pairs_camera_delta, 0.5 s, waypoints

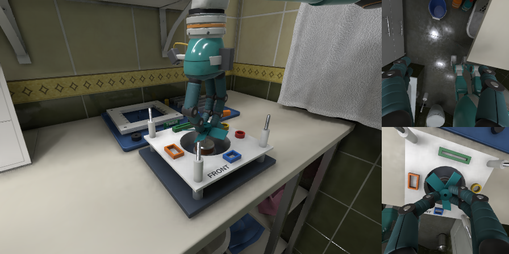R 28 -10 338, 3 88 47, 59 -39 70, 15, tips 0 -18 145, 12 14 147, -12 14 146. L -390 38 -78, 0 90 44, 70 -32 64, 126, tips 0 75 145, 12 -74 147, -12 -74 147. Base. Head -46 26. Camera 968, 0 -90 -44

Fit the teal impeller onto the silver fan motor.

R: position x=+0 y=+16 z=+8 rotation rx=-0.1 ry=-0.1 rz=+0.2 grip=-14 thumb thumb_x=+0 thumb_y=+14 thumb_z=-6 index index_x=+0 index_y=-14 index_z=-6 middle middle_x=+0 middle_y=-9 middle_z=-4 | base forward=+0 left=+0 turn_left=+0.0
